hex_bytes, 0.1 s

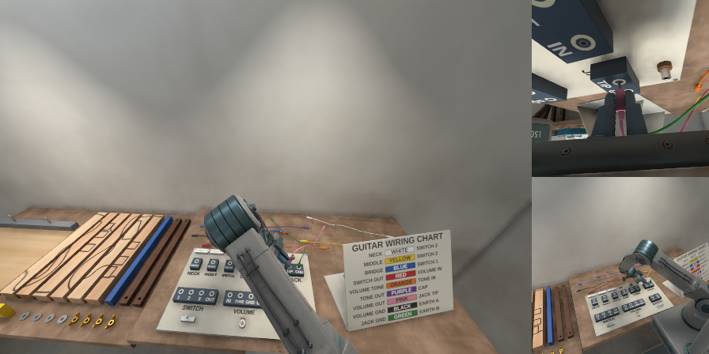R 94 701 449, 69 69 -24, 32 1 95, 11. Base. Camera 769, 0 53 85, 100 0 0

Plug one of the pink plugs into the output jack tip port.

805804800800800800FED800800800
